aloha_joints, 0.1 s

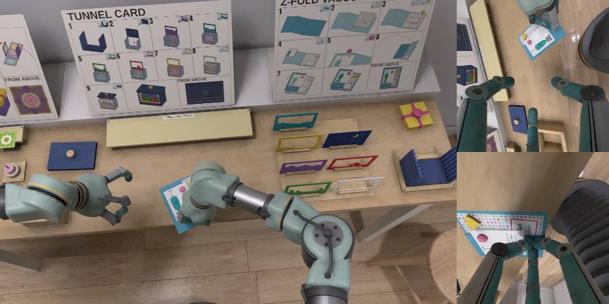R joints 79 -1 -102 76 114 -79 -94, 447 121 18, -13 19 -97, -97 -22 9, 1, tips 0 -8 146, 7 5 146, -8 5 147. L joints 112 72 -120 135 90 -70 123, 423 291 166, 38 -18 -91, -77 -60 -21, 69, tips 0 43 147, 37 -21 147, -37 -21 146. Torso joints 377. Base. Camera 222 -39 1081, 38 10 -92, 27 -96 0
[1.951, 1.254, -2.102, 2.358, 1.564, -1.217, 2.143, 0.49, 0.000, 0.043, 0.147, 0.037, -0.021, 0.147, -0.037, -0.021, 0.146, 1.371, -0.013, -1.785, 1.330, 1.990, -1.374, -1.645, 0.01, 0.000, -0.008, 0.146, 0.007, 0.005, 0.146, -0.008, 0.005, 0.147, 0.377, 0.000, 0.000, 0.000]

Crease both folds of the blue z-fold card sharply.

[1.968, 1.267, -2.100, 2.369, 1.580, -1.241, 2.171, 0.49, 0.000, 0.043, 0.147, 0.037, -0.022, 0.146, -0.037, -0.022, 0.146, 1.358, -0.014, -1.788, 1.289, 1.991, -1.368, -1.633, 0.02, 0.000, -0.010, 0.147, 0.008, 0.005, 0.147, -0.008, 0.005, 0.147, 0.376, 0.000, 0.000, 0.000]
